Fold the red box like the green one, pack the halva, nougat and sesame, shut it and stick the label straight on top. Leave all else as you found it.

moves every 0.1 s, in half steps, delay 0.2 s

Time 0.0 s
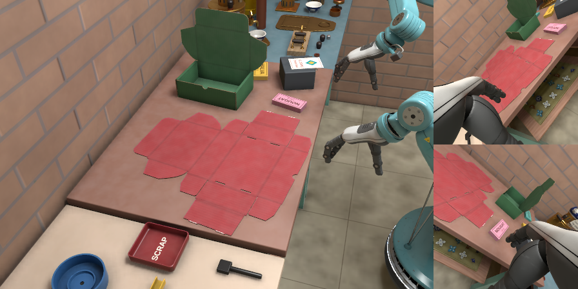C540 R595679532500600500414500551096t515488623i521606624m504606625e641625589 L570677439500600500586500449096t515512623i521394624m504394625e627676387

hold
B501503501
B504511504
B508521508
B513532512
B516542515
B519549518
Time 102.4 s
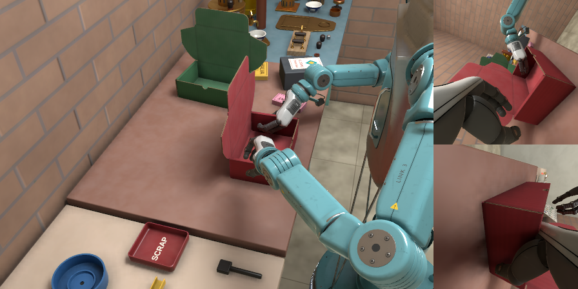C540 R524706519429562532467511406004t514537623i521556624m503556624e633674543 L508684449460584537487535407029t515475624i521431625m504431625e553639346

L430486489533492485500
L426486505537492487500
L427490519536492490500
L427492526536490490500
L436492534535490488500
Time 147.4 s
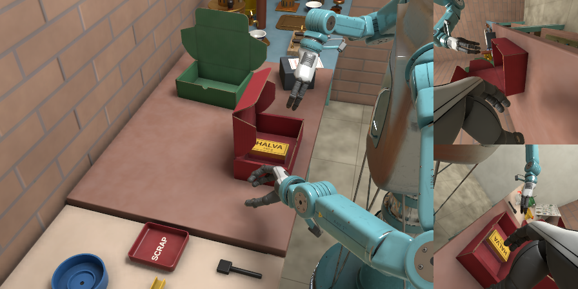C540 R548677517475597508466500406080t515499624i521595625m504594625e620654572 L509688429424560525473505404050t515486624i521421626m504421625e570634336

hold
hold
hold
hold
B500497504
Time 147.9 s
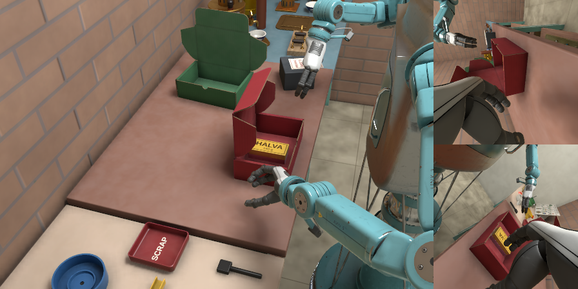C540 R554675525476597508466500406080t515499624i521595625m504594625e631645579 L509688429424560525473505404050t515486624i521421626m504421625e570634336

B502487514
B506472528
B510459542
B513449552
B514444559
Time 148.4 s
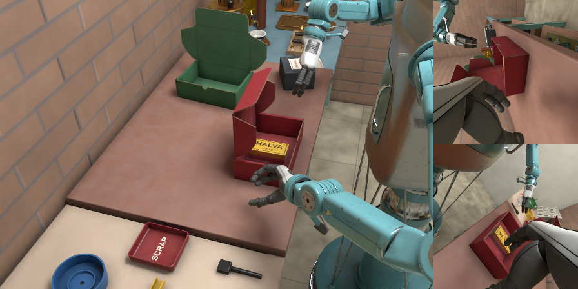C540 R551675528475597507472500404080t515499624i521595625m504594625e626645585 L511688430423560521478506403050t515486624i521421626m504421625e576634340

B514442561
B513445558
B512451551
B510461541
B506474528
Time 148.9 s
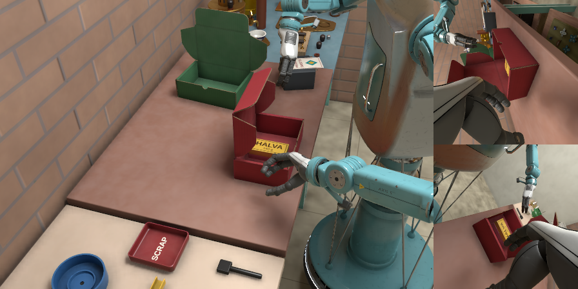C540 R538675542474597502493500400080t515499624i521595625m504594625e599645613 L520688438420560503500505400050t515486624i521421626m504421625e603634363

B503488513
hold
R501500497
hold
hold
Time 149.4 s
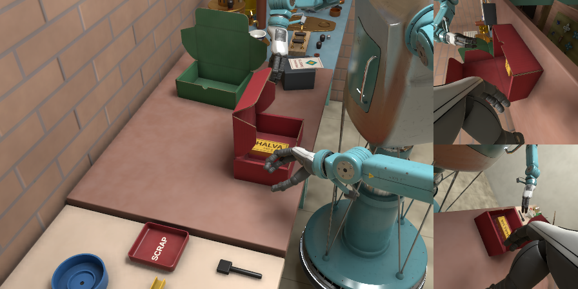C540 R533675546474597500500500400080t515499624i521595625m504594625e586645623 L522688441420560497507505400050t515486624i521421626m504421625e612634374

hold
hold
R519504542
R536508581
R536508579
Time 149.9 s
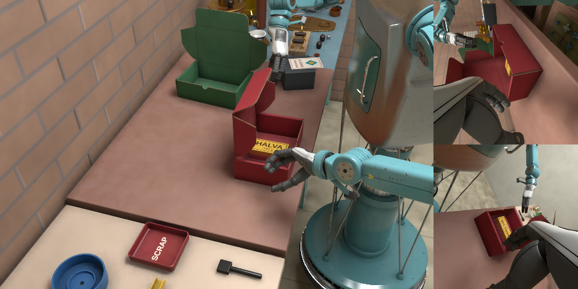C540 R533675546474597500500500400080t515499624i521595625m504594625e586645623 L522688441420560498507505400050t515486624i521421626m504421625e612634374

R521504550
R515504536e518412529
R515504536500502500500e493358530
R516504530500500500500e463322520
R515504528e452330499
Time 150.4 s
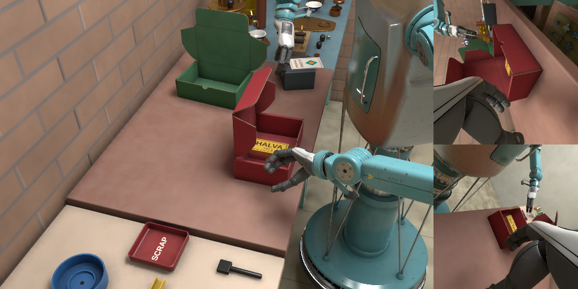C540 R540677562474597500500500400080t515499624i521595625m504594625e599623636 L522688441420560498507505400050t515486624i521421626m504421625e612634374

R513502544500502504500e480368486
R517500567501506506500
R520500579501508506500
R514498588501506506500
R507496599501506509500
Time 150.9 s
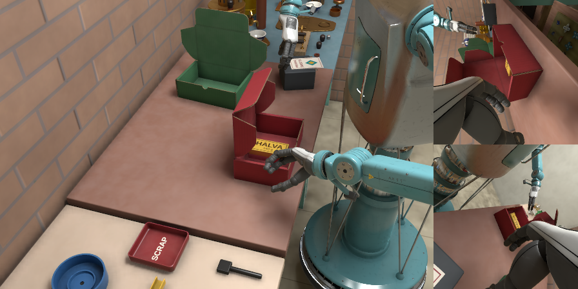C540 R544677572472596501498500400080t515499624i521595625m504594625e595587636 L522688441420560498507505400050t515486624i521421626m504421625e612634374

R489502601501508509500
R466512598501508509500
R442524589502508508500
R427530580502508508500
R417532567502508508500
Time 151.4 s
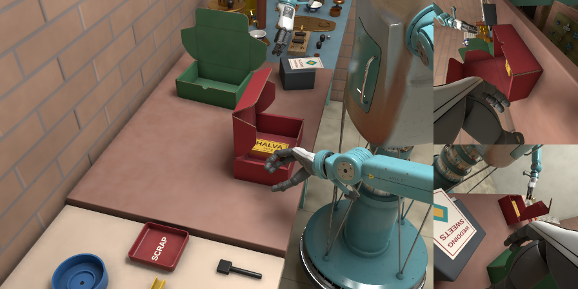C540 R543678597465594503491500400080t515499624i521595625m504594625e609585636 L522688441420560498507505400050t515486624i521421626m504421625e612634374

R407532555502508508500
R400532543504508510500
R397532535502510511500
R398532532502510511500
R397532530504510510500
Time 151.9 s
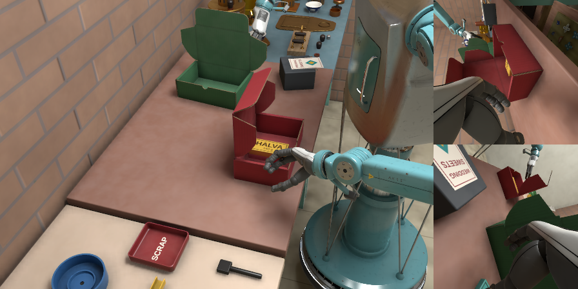C540 R518687614458591507484500401080t515499624i521595625m504594625e600602638 L522688441420560498507505400050t515486624i521421626m504421625e612634374

R394532530504508510500
R394530530502508511500
R425522523501506506500
R466510509502504503500
R492500502
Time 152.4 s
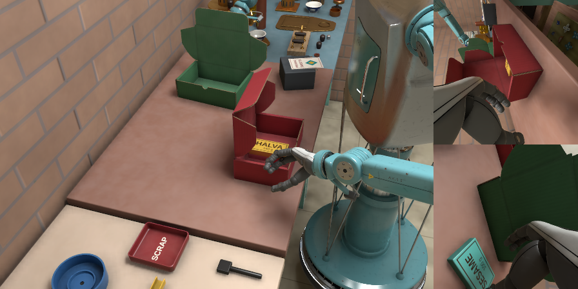C540 R491695622452587511477499403080t515499624i521595625m504594625e583623633 L522688441420560498507505400050t515486624i521421626m504421625e612634374

hold
hold
R501522502498500497500t500502500
R501542502496500493500t500506500i500497500m500498500
R499552503496500490500t500502500i500498500
